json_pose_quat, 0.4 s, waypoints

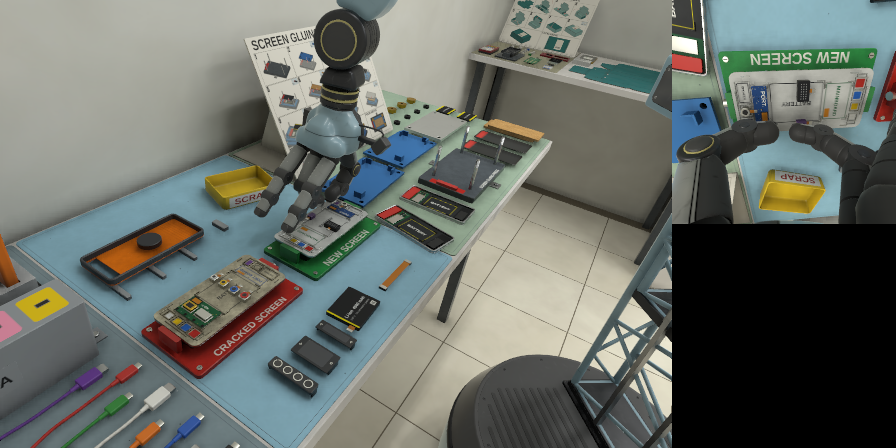R 668 -143 859, 5 5 -100, 69 72 7, 10, tips 0 -18 158, 30 125 157, 0 16 160, -30 124 157. Camera 740 553 1285, -12 -82 -56, -99 8 10
{"arm": {"position": [0.668, -0.143, 0.859], "rotation": [0.013, 0.370, 0.928, 0.032], "gripper": 0.010, "thumb": [0.000, -0.018, 0.158], "index": [0.030, 0.125, 0.157], "middle": [0.000, 0.016, 0.160], "ring": [-0.030, 0.124, 0.157]}}

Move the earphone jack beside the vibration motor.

{"arm": {"position": [0.691, -0.128, 0.847], "rotation": [0.012, 0.337, 0.941, 0.033], "gripper": 0.011, "thumb": [0.000, -0.017, 0.158], "index": [0.030, 0.125, 0.156], "middle": [0.000, 0.015, 0.160], "ring": [-0.030, 0.125, 0.158]}}
